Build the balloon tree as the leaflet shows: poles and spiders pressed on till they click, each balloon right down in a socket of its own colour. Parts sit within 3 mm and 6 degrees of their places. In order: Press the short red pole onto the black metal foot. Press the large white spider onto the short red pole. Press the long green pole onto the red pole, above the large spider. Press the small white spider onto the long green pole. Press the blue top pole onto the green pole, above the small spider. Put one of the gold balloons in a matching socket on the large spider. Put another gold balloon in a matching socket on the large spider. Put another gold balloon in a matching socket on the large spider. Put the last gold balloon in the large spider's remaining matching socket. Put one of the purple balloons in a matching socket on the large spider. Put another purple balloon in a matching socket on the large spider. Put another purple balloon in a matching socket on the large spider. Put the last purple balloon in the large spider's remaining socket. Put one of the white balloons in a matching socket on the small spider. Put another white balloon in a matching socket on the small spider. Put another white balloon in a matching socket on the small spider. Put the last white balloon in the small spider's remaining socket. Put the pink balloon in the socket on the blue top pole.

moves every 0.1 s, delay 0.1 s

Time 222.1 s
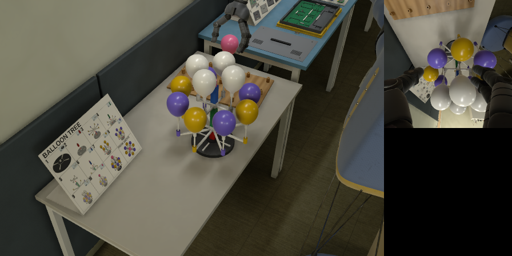C542 R537748673471589466576501436111t500432676i515566678m485567678e672663696

R508521549501512500500
R507520550502512500500
R508521550502513500500
R507520550501513500500e506504501
R508520549501513500500
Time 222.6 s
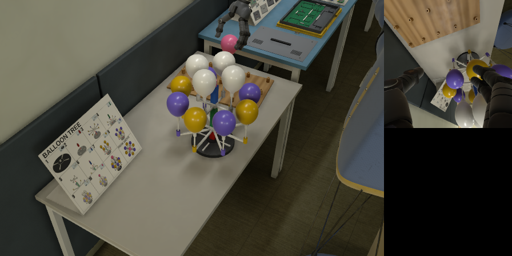C542 R541759698465590473562500422111t500432676i515566678m485567678e678667696

R507519549501513500500
R507521549501513499500
R506520550501512499500
R506520550501512500500
R507520550501513500500
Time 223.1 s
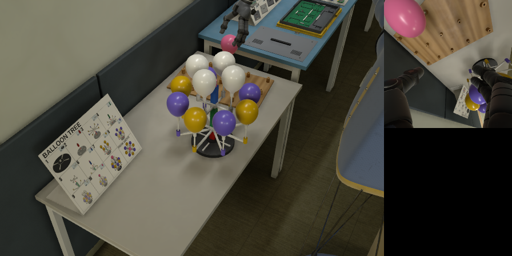C542 R545772729461590481541499409111t500432676i515566678m485567678e676670696

R508519549502513500500e488505502
R507518546502512500500
R505516542501511500500
R504512531501509500500
R502507520502506500500
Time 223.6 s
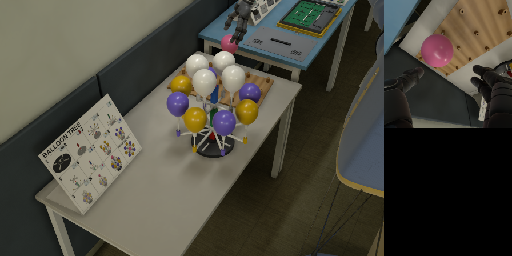C542 R548782751459590489523498403111t500432676i515566678m485567678e670673696

R502502509
R501499502501501500500
hold
hold
hold
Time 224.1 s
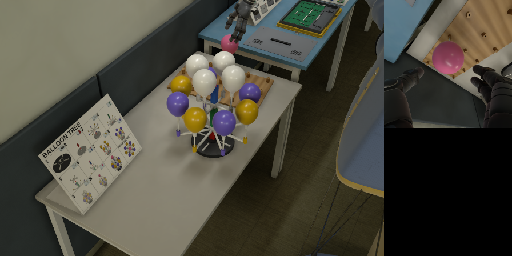C542 R548783755459591491520500402111t500432676i515566678m485567678e669673696

hold
R499498498
R499497497
hold
hold
hold
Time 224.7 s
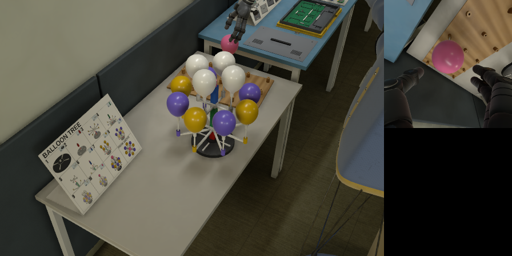C542 R548783755459591491520500402111t500432676i515566678m485567678e669673697

R501507499t500506500i500494500m500495500
R501517500
R501524500i500494500m500495500
R501526499i500494500m500495500
R501523499i500494500m500495500
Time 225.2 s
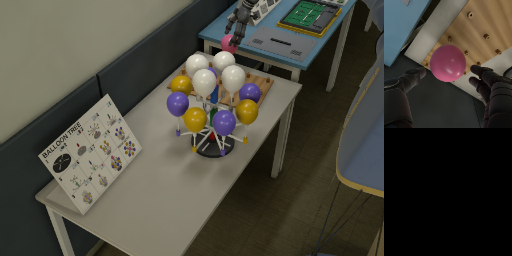C542 R548793756459591491520499402100t500438676i515559678m485561678e666677696

R501517498t500502500i500494500m500495500
R501509498t500503500i500494500m500495500
R501503498t500504500i500495500m500495500
Rt500504500i500495500m500495500
Rt500499500i500499500m500495500
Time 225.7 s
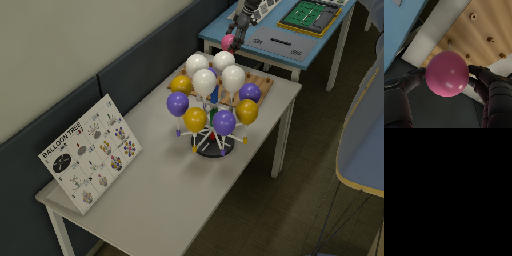C542 R548799756459591491520500402089t500440676i515552678m485552678e665679696

Rm500495500
Rt500502500i500498500m500499500
Rt500509500i500495500m500497500
Rt500514500i500491500m500493500
R501495498t500514500i500490500m500491500
R501491498i500488499m500489499
R501484498
R500476498
